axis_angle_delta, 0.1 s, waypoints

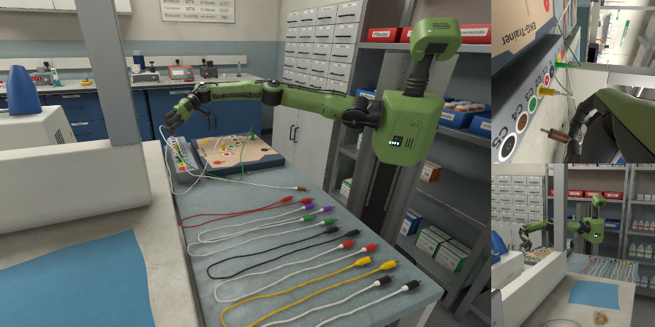R 456 -800 114, 58 -63 -51, 78 62 11, 0, tips 17 37 107, 22 52 108, 7 44 64, -10 42 57. Base. Camera 1115 -137 411, -80 -39 -45, -44 90 1

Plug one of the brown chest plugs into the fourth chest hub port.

position: 0.1 -0.1 -2.3; rotation: 0.68 -0.30 -0.67 1.9; thumb: 0.1 0.8 -0.4; index: -0.1 -0.7 -0.4; middle: 0.0 0.0 0.0; ring: 0.0 0.1 -0.2
base: 0.0 0.0 0.1
